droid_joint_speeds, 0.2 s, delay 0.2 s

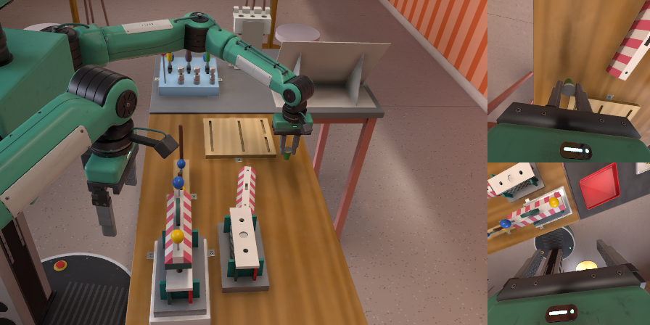R joints 133 62 -100 126 -57 101 -115, 392 -274 358, 0 0 -100, 0 -100 0, 110. L joints 89 38 -98 74 92 -82 -43, 711 283 81, 0 0 -100, -98 -19 0, 26. Torso joints 591. Base. Camera 604 -783 890, -2 77 -63, 99 8 7

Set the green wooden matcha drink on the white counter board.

[0.05, -0.03, 0.03, -0.06, 0.07, 0.06, -0.01, 0.00, 0.21, -0.26, -0.10, 0.26, 0.15, -0.03, 0.50, 1.00, -0.037, 0.000, 0.000, 0.00]
